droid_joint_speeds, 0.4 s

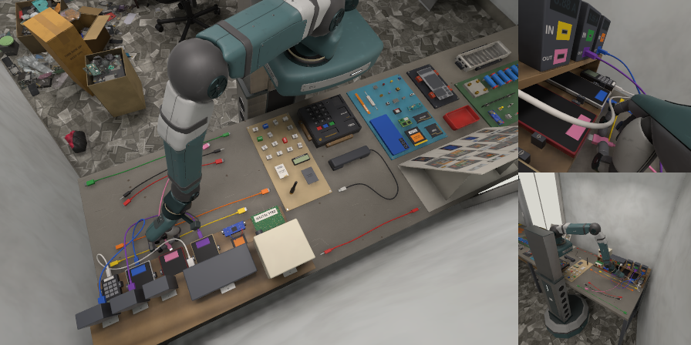R joints 67 74 92 -30 30, 324 -551 827, 35 -6 -93, -1 -100 6, 0, tips 16 35 107, 24 55 110, 7 45 62. Torso joints 801. Base. Camera 520 -355 1690, -33 18 -93, 40 92 3

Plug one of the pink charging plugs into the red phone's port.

[0.02, -0.02, 0.04, -0.02, 0.00, 1.00, 0.000, 0.000, 0.000, 0.000, 0.000, 0.000, 0.000, 0.000, 0.000, 0.000, 0.000, 0.000, 0.000]
